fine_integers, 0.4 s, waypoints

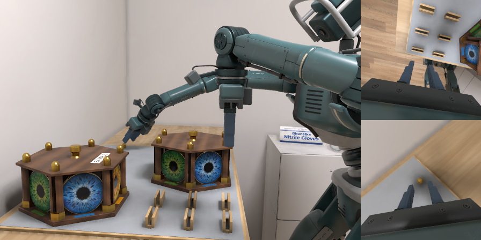R 724 -371 52, 55 -37 -75, -56 -83 1, 36. L 386 288 207, 0 0 -100, -6 -100 0, 36. Base. Camera 467 1045 373, 3 -99 -17, -100 -4 1
72371,-37096,5245,26368,-8003,9959,3600,38571,28814,20663,-31366,922,16,3564,0,0,0

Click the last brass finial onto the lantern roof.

74527,-38335,2993,26295,-7973,10101,3600,38591,28816,20649,-31366,922,19,3564,-14,-23,-1
